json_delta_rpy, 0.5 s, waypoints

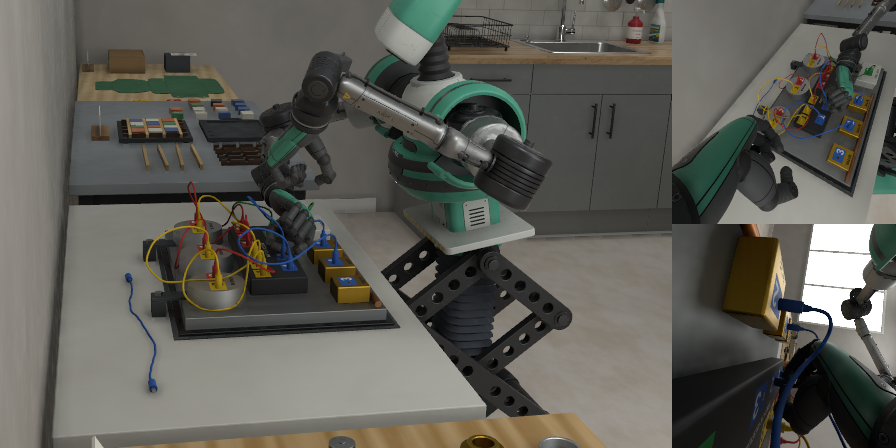R 399 140 73, 50 66 -55, -75 65 11, 0, tips 16 36 106, 18 57 108, 7 45 64, -10 42 57, -22 41 52. L 401 368 261, -42 -13 -90, -73 63 25, 12, tips 17 -28 106, 18 -66 107, 7 -44 74, -10 -40 66, -21 -39 60. Base. Camera 763 1914 680, -24 -93 -29, -97 24 4

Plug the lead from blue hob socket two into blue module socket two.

{"right": {"position": {"x": -0.8, "y": -1.8, "z": -14.4}, "rotation": {"roll": 0.3, "pitch": 3.2, "yaw": 0.0}, "thumb": {"thumb_x": 6.2, "thumb_y": 25.3, "thumb_z": -18.8}, "index": {"index_x": 6.7, "index_y": -26.4, "index_z": -22.1}, "middle": {"middle_x": 0.0, "middle_y": 0.0, "middle_z": -1.0}, "ring": {"ring_x": 0.3, "ring_y": -0.3, "ring_z": 0.3}, "little": {"little_x": -0.3, "little_y": 0.8, "little_z": -0.1}}, "left": {"position": {"x": 0.0, "y": 0.8, "z": -0.7}, "rotation": {"roll": 0.2, "pitch": -0.1, "yaw": -0.6}, "grip": 0.13, "thumb": {"thumb_x": 0.0, "thumb_y": 0.8, "thumb_z": 0.0}, "index": {"index_x": 0.0, "index_y": -0.6, "index_z": -0.2}, "middle": {"middle_x": 0.0, "middle_y": 0.0, "middle_z": 0.1}, "ring": {"ring_x": -0.1, "ring_y": -0.9, "ring_z": 0.1}, "little": {"little_x": -0.3, "little_y": -1.1, "little_z": -1.3}}, "base": {"forward": 0.0, "left": 0.3, "turn_left": 0.0}}
